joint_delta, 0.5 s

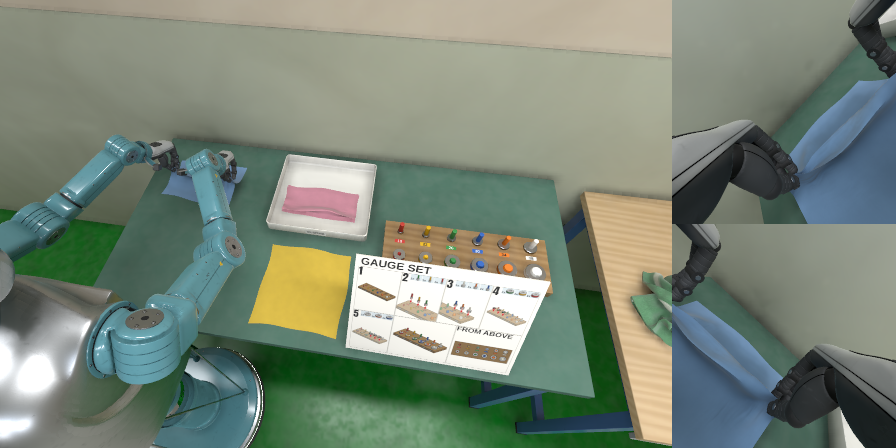R joints 57 0 -37 56 7 -66 34, 666 -82 895, 5 0 -100, 100 -2 5, 0, tips 16 32 124, 21 46 124, 5 46 125. L joints 58 6 -35 55 17 -61 22, 677 122 896, 4 -1 -100, -99 10 -4, 0, tips 15 -35 125, 22 -49 125, 5 -49 124. Torso joints 339. Base. Camera -23 -577 1834, 51 10 -86, 17 -99 -2

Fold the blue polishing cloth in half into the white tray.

R499514506573494456503500t501510498i499493498m500498498 L493519506581494459510500t501488496i499507497m500500500 B500500500
